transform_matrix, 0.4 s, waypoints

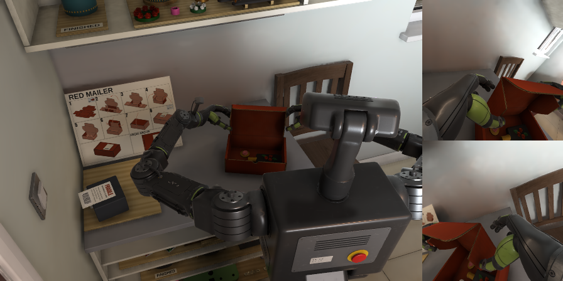R 584 -84 943, 14 85 -50, 99 -16 0, 75, tips 15 0 124, 24 89 125, 6 89 125, -10 40 66, -21 39 60. L 618 140 943, -13 -86 -50, -99 15 0, 71, tips 15 -4 125, 23 -89 126, 7 -90 125, -10 -40 66, -21 -39 60. Base. Camera -445 299 1794, 75 -6 -66, -11 -99 -3
right matrix: 0.076 0.988 0.136 0.584 0.498 -0.156 0.853 -0.084 0.864 0.003 -0.504 0.943; gripper: 0.075; thumb: 0.015 0.000 0.124; index: 0.024 0.089 0.125; middle: 0.006 0.089 0.125; ring: -0.010 0.040 0.066; little: -0.021 0.039 0.060
left matrix: -0.081 -0.988 -0.132 0.618 -0.495 0.155 -0.855 0.140 0.865 -0.004 -0.501 0.943; gripper: 0.071; thumb: 0.015 -0.004 0.125; index: 0.023 -0.089 0.126; middle: 0.007 -0.090 0.125; ring: -0.010 -0.040 0.066; little: -0.021 -0.039 0.060
base: 0.000 0.000 0.000

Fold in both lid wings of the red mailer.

right matrix: 0.076 0.987 0.144 0.573 0.495 -0.163 0.853 -0.111 0.866 0.006 -0.501 0.947; gripper: 0.071; thumb: 0.015 0.004 0.124; index: 0.023 0.090 0.125; ring: -0.010 0.041 0.066
left matrix: -0.081 -0.988 -0.134 0.618 -0.495 0.157 -0.855 0.172 0.865 -0.003 -0.501 0.947; gripper: 0.073; thumb: 0.015 -0.002 0.125; middle: 0.006 -0.090 0.125
